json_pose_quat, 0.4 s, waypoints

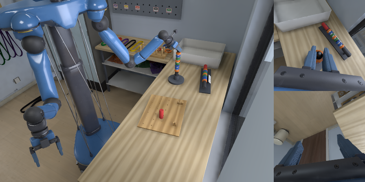R 548 -417 241, 35 -15 -93, 3 99 -15, 94. L 344 734 310, 13 70 -71, 98 -18 0, 21. Base. Camera 1205 -366 1003, -62 47 -63, 64 77 -6
{"right": {"position": [0.548, -0.417, 0.241], "rotation": [0.177, 0.001, 0.981, -0.075], "gripper": 0.094}, "left": {"position": [0.344, 0.734, 0.310], "rotation": [0.245, -0.709, -0.592, -0.295], "gripper": 0.021}, "base": [0.000, 0.000, 0.000]}

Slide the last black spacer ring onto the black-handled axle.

{"left": {"position": [0.344, 0.735, 0.305], "rotation": [0.245, -0.709, -0.592, -0.296], "gripper": 0.034}}
